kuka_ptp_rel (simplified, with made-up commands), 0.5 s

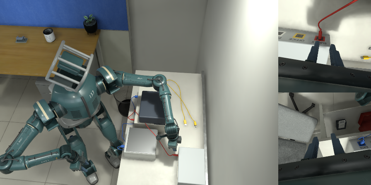R joints 87 66 -94 137 77 -68 22, 353 -173 144, 21 26 -94, -78 63 0, 34. L joints 95 46 -106 78 87 -76 73, 568 333 124, 13 11 -99, -66 75 0, 28. Torso joints 395. Base. Camera 1101 -257 1680, -51 34 -79, 59 80 -4

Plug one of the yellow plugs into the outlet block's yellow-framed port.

R: PTP_REL {A1 0.02, A2 0.20, A3 0.03, A4 0.15, A5 0.01, A6 0.03, A7 -0.05}
L: PTP_REL {A1 6.01, A2 11.55, A3 -0.57, A4 7.52, A5 3.20, A6 -4.02, A7 -25.03}
